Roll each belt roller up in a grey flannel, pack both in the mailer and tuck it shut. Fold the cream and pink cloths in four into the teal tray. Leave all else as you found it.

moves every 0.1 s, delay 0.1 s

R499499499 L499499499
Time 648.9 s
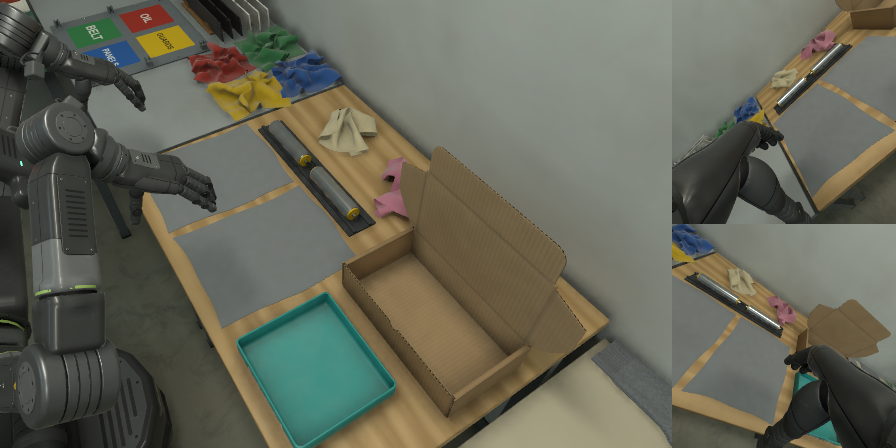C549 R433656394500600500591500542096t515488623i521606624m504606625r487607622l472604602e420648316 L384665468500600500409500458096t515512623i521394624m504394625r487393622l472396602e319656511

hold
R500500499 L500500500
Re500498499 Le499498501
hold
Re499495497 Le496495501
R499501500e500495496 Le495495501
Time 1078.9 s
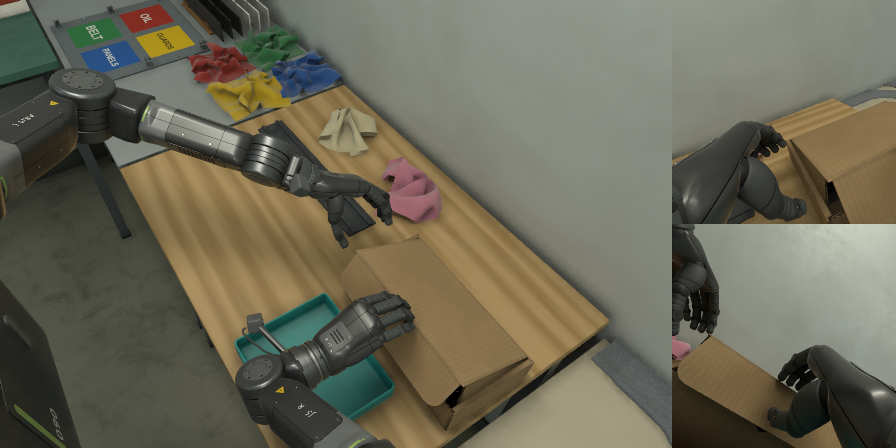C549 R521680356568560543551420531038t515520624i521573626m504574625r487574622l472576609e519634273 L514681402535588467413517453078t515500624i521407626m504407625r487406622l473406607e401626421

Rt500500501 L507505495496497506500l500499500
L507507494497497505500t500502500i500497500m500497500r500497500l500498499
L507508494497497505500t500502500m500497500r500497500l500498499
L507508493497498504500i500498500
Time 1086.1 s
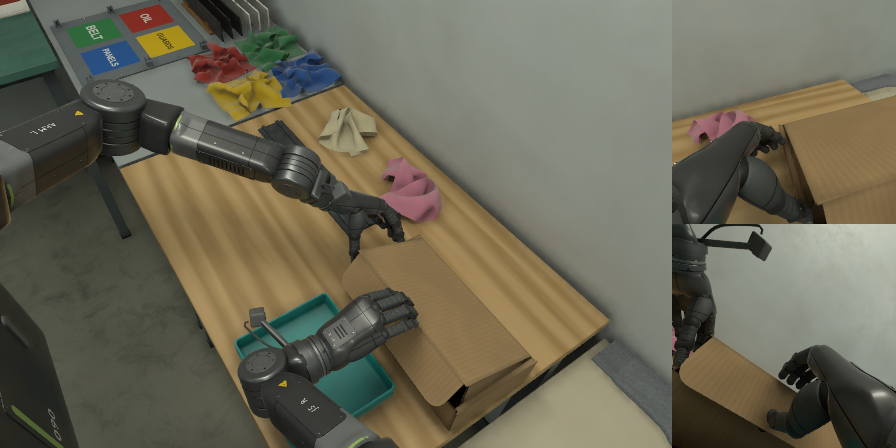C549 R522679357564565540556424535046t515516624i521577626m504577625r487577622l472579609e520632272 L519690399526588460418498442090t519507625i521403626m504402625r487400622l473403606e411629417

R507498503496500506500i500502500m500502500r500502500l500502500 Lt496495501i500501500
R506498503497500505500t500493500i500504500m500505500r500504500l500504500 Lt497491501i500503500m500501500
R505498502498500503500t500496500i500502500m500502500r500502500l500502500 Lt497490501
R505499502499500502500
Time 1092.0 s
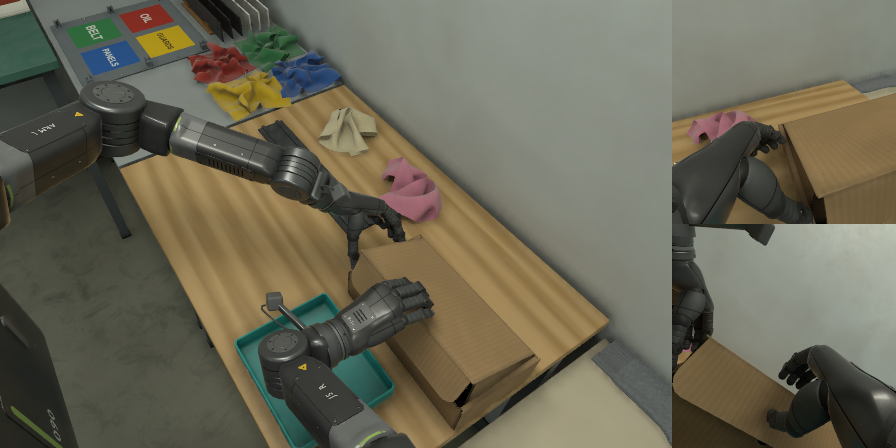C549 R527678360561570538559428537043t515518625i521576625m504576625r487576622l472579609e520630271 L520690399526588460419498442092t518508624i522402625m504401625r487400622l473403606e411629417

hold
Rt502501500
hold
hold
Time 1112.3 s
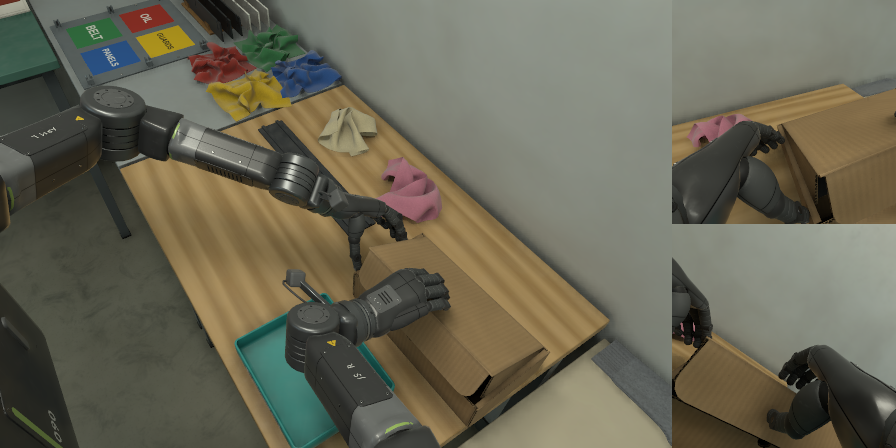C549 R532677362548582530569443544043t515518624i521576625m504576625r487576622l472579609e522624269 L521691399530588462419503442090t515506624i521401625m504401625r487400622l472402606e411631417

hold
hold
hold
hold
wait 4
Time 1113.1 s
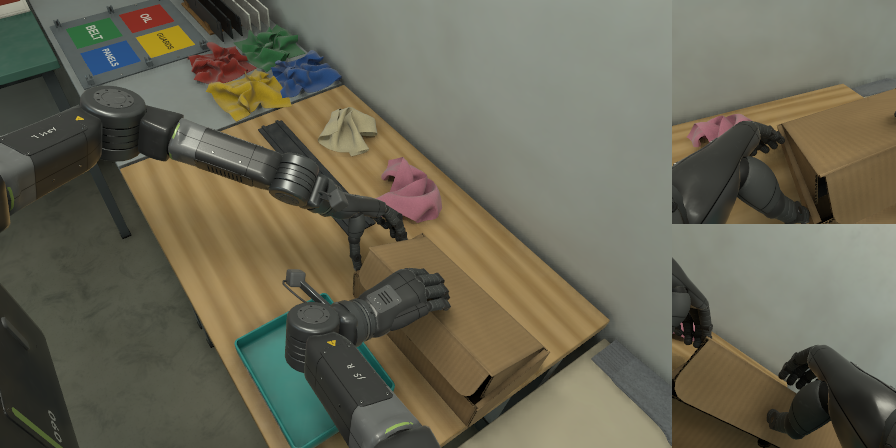C549 R532677362548582530569443544043t515518624i521576625m504576625r487576622l472579609e522624269 L521691399530588462419503442090t515506624i521401625m504401625r487400622l472402606e411631417

Li496517503
hold
hold
hold
Li497516501
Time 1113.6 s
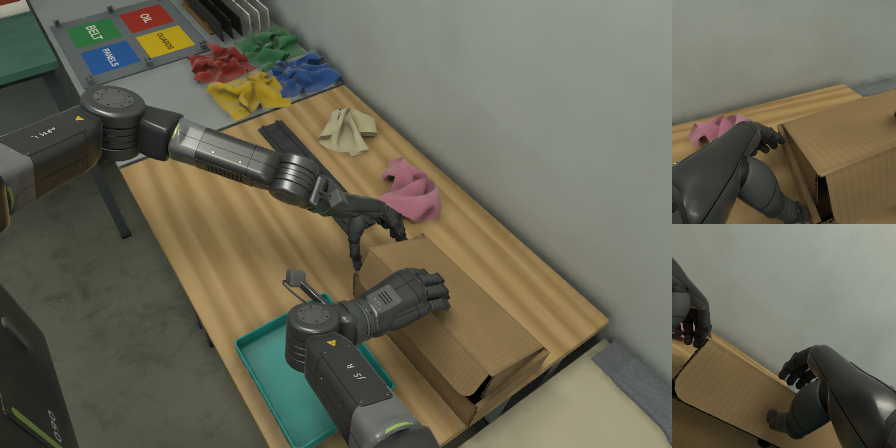C549 R532677362548582530569443544043t515518624i521576625m504576625r487576622l472579609e522624269 L521691399531588462419503442090t515506624i521401626m504401625r487400622l472402606e411631417

hold
R502500501500500500500t502503501
R503500501499500502500
R503500501497499504500
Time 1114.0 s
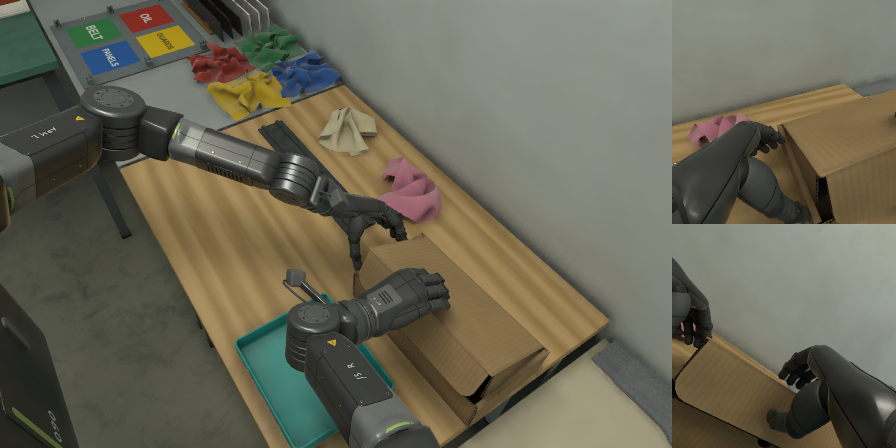C549 R532677362547583530570444545043t515518625i521576625m504576625r487576622l472579609e523624269 L521691399531588462419503442090t515506624i521401625m504401625r487400622l472402606e411631417

R504501501496498506500t502503500
R504501501495498508500l500499500
R505501502495498509500
R504501502495498508500t501503499
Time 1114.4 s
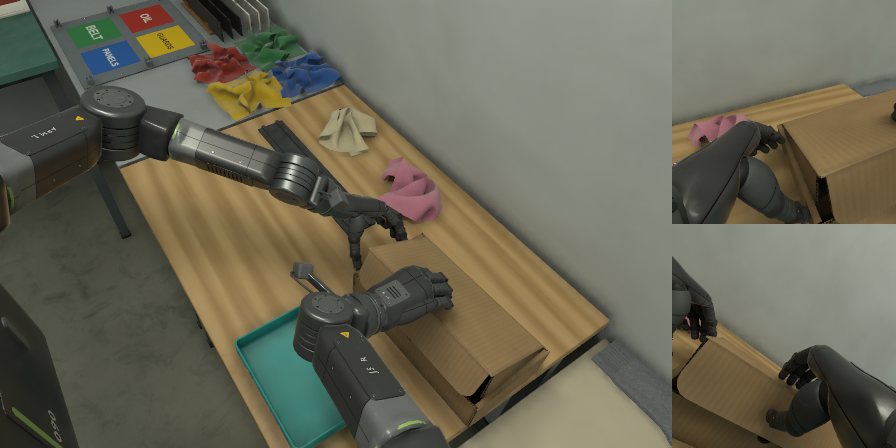C549 R533678363537590525574456550043t516518625i521576625m504576625r487576622l472578609e523621267 L521691399531588462419503442090t515506624i521401625m504401625r487400622l472402606e411631417

R504501501496499506500
R503500501497499504500
Li496515502
R502500500500500501500t500505499
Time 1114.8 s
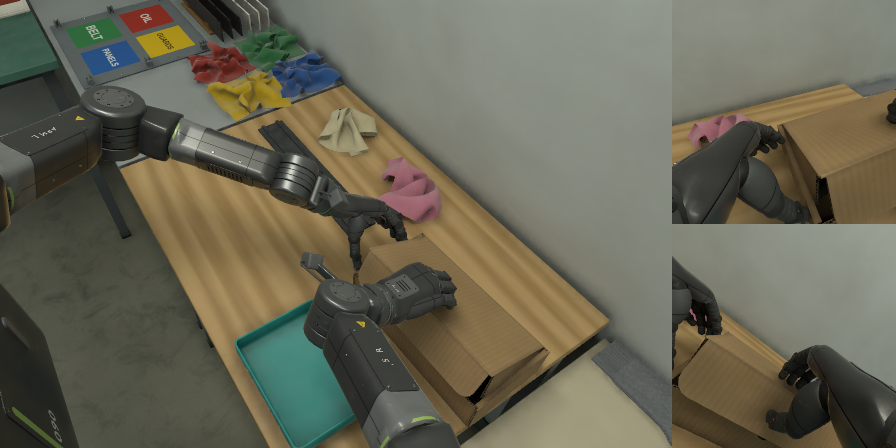C549 R533678363530593521576463553044t516517625i521576625m504576625r487576622l472578609e524619267 L521691399531588462419503442090t515506624i521401625m504401625r487400622l472402606e411631417

hold
hold
hold
hold
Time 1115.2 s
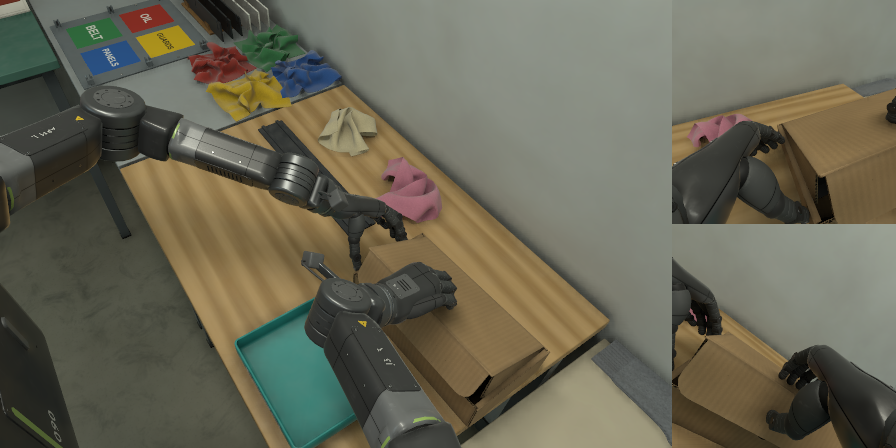C549 R533678363530593521576463553044t515517624i521576625m504576625r487576622l472578609e524619267 L521691399530588462419503442090t515506624i521401625m504401625r487400622l472402606e411631417

R502501500500500499500t500504500r500497500l500497500 L496512497
Rt500508499i500497500m500498500r500495500l500495500 L496510498
R502501499501500498500r500495500e500499501 L495508498
R503502499502500497500 L495506499
R503502499502500497500 L495504499i497515501
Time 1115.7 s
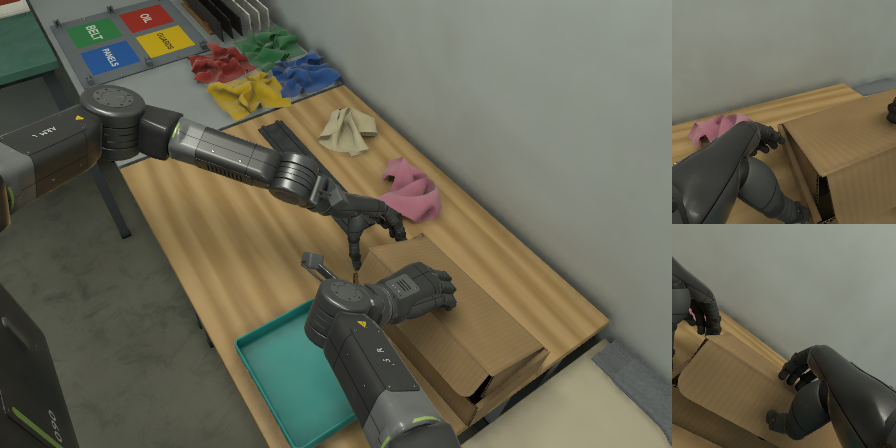C549 R533678363531592522575462553043t515517624i521575625m504576625r487572622l472574609e524619267 L520691399530588462419502442089t515506624i519403626m504401625r487400622l472402606e410631417

L498499499t500499500i501501500r500501500l500499500
R501500499501500498500t500508499i500497499m500498499l500499500 L499492501i503489498m500501500
R500499498502500497500 L497491502t500498500m500502500
R499500499502500497500 L496491502t500499500i502493499r500501500
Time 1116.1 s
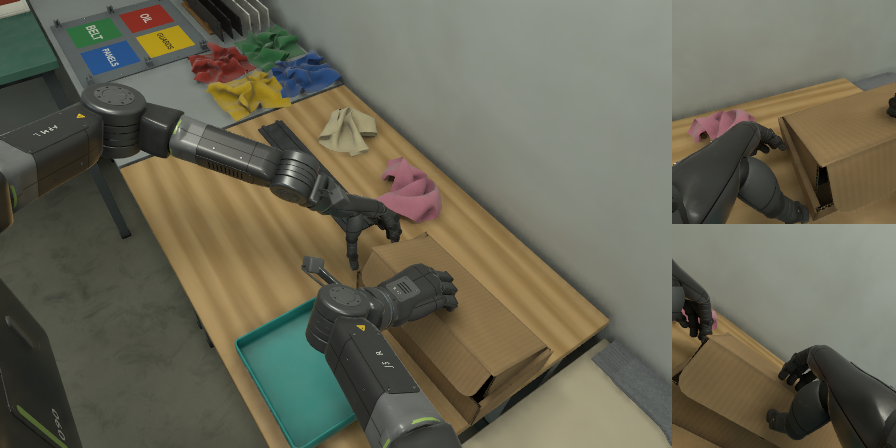C549 R535678363534591524574458552042t516518624i521574625m504575625r487572622l472573609e524620267 L519691400526588461419499442085t515505624i519407626m504401625r487401622l472401605e410630418

R500500499502500497500i500497500 L497492502t500498500i501498500m500502500r500502500
Rm500498500r500498499 L498494502t500499500l500501501
R501500499501500499500 L499495502
Rl500499500
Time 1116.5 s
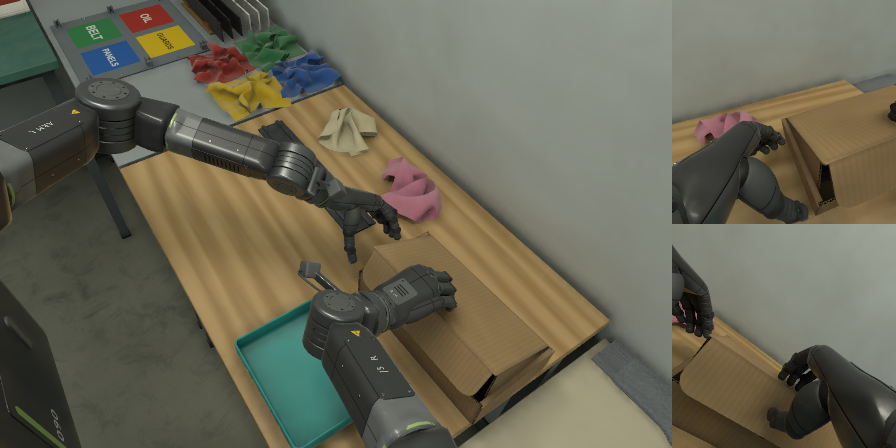C549 R534678363537589526573455552040t516520624i521574625m504574625r487571621l472572609e524621267 L518689401526588461419499442084t515503624i521404626m504403625r487403622l472401605e409628418

hold
Rt500507500i500497500
hold
Ri500496500m500498500
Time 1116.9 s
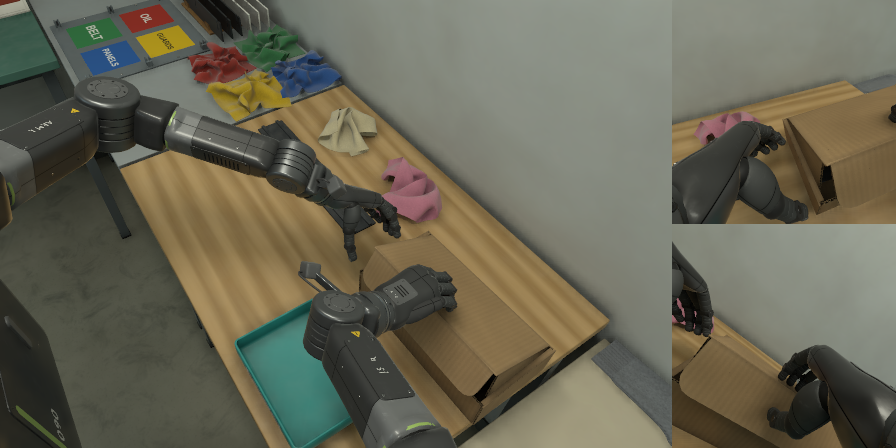C549 R535678363537589526573454551039t516520624i521574625m504574625r487571621l472572609e524621266 L518688401526588461419499442084t515503624i521404626m504403625r487403622l473404606e409628418

Rl500499500
Rt500507499i499495499m500496500l500498500
Rt500508499r500500501
Ri500495499l500498500
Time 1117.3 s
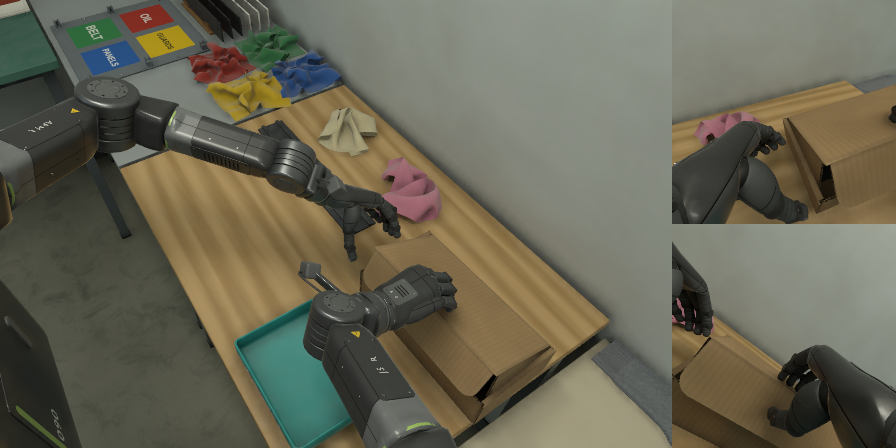C549 R535678363537589526573454551037t515521625i521572625m504573625r487570621l472570609e524621266 L518688401526588461419499442084t515503624i521404626m504403625r487403622l473404606e409628418

hold
Rm500497499r500499500
hold
Rl501499500
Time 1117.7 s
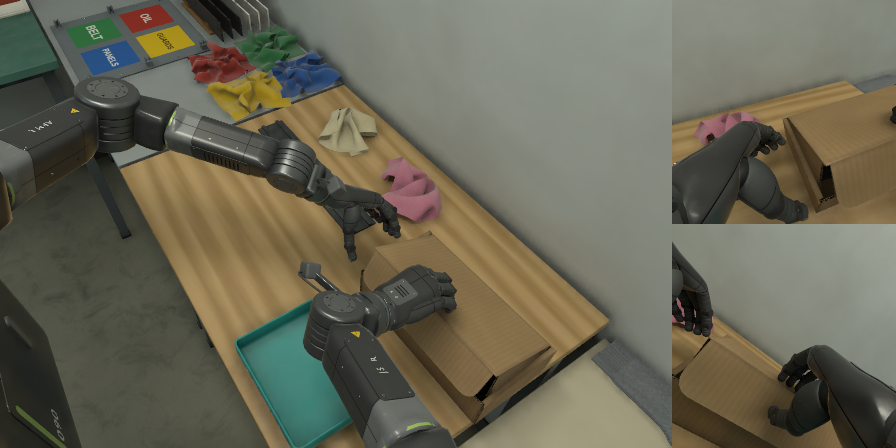C549 R535678363537589526573454551035t515522625i521571625m504572625r487570622l472569609e524621266 L518688401526588461419499442084t515503624i521404626m504403625r487403622l473404606e409628418

Rt500505499i500498500r500499500
Rt500503499m500499500
Ri500499500
Rt500502500
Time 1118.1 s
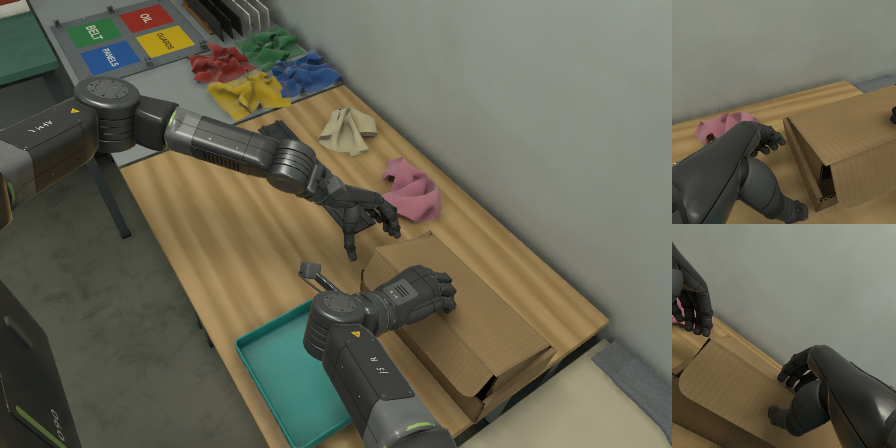C549 R535678363537589526573454551035t515522624i521571625m504572625r487569622l473568609e524621266 L518688401526588461419499442084t515503624i521404626m504403625r487403622l473404606e409628418

R500500500t500502500r500499500
hold
hold
hold
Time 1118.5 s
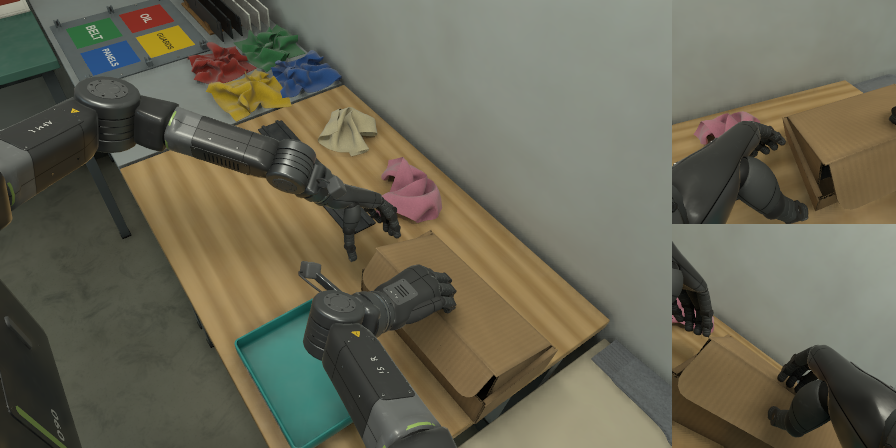C549 R535678363537589526573455551035t515521624i521571625m504572625r487569622l473568609e524621267 L518688401526588461419499442084t515503624i521404626m504403625r487403622l473404606e409628418

hold
Rt500502500
hold
hold
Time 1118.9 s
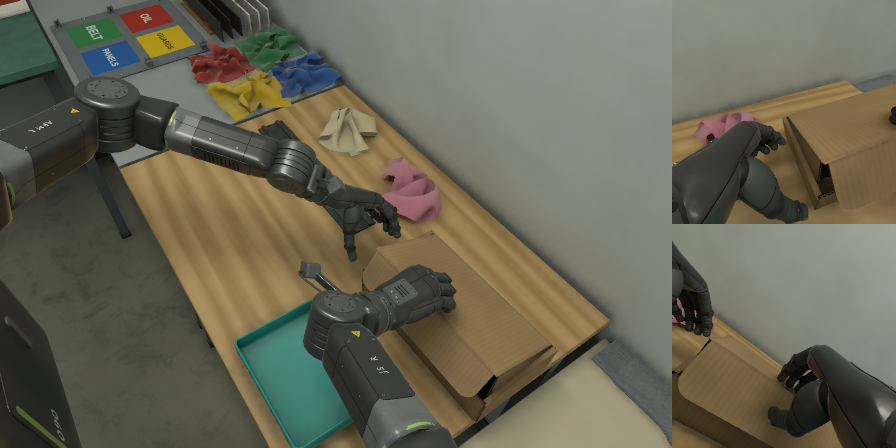C549 R535678363537589526573455551035t515521624i521571625m504571625r487568622l473568609e524621267 L518688401526588461419499442084t515503624i521404626m504403625r487403622l473404606e409628418

hold
hold
Rt500501500
Ri499500500
